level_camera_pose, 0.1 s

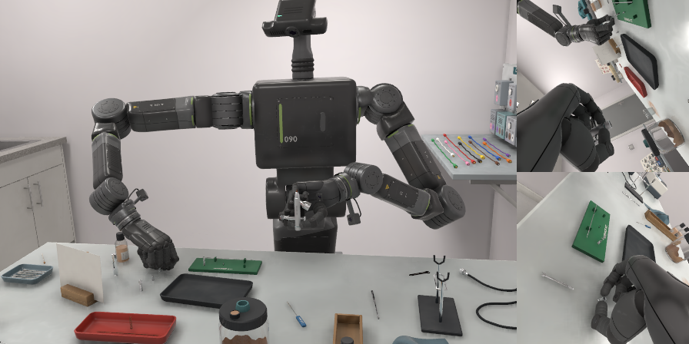R -259 502 1055, 6 100 -2, 92 -6 -38, 2, tips 18 34 106, 19 57 108, 6 44 68, -10 41 60, -22 40 54. L 62 350 931, -37 24 -90, 92 0 -38, 0, tips 18 -35 106, 19 -55 108, 7 -45 63, -10 -43 56, -22 -42 51. Base. Camera 502, -1 24 97, 100 4 0
R435626514506600498592494462002t500500500i500500500m500500500r500500500l500500500 L516587483463524410592500462000t500500500i500500500m500500500r500500500l500500500 B500500500

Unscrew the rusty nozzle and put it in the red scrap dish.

R437620513506600498592494462008t500497501i499506500m500500504r500500502l500500502 Lt503480489i505520482r500501501l501500500
